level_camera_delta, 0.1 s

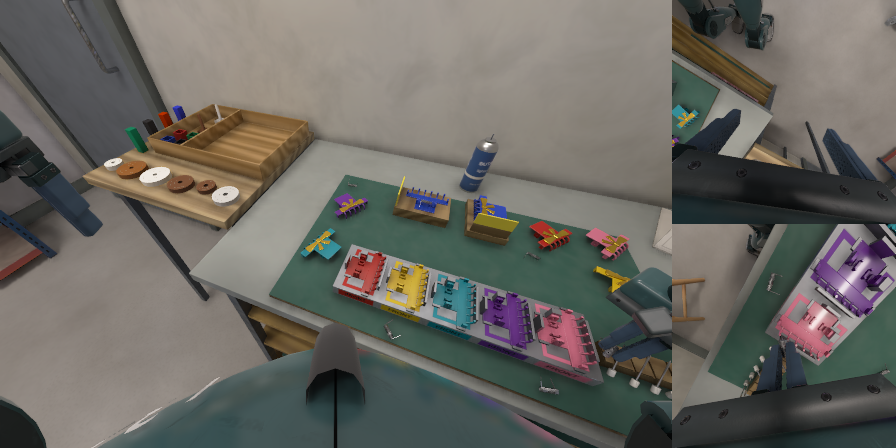R 407 384 125, 0 100 0, -44 0 90, 7. L -343 204 199, 0 100 0, -100 0 0, 110. Base. Head 0 46. Camera 1309, 0 72 70, 100 0 0

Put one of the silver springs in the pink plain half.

R484500524500457500493 L500500500 B500500500 E500500
